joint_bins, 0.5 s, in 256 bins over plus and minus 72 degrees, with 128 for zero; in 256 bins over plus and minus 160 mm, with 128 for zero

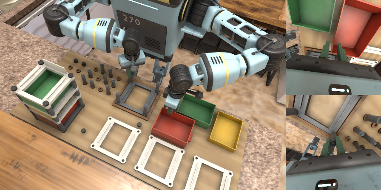R joints 102 4 -94 111 -92 87 -119, 295 54 89, 0 0 -100, 72 -70 0, 17. L joints 123 61 -117 120 -87 77 -32, 391 294 97, 0 0 -100, 100 1 0, 24. Torso joints 495. Base. Camera 851 343 845, -52 -21 -83, -44 90 5

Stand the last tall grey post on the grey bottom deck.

128 128 128 128 128 128 128 0 122 127 126 127 123 123 129 55 128 128 128 128
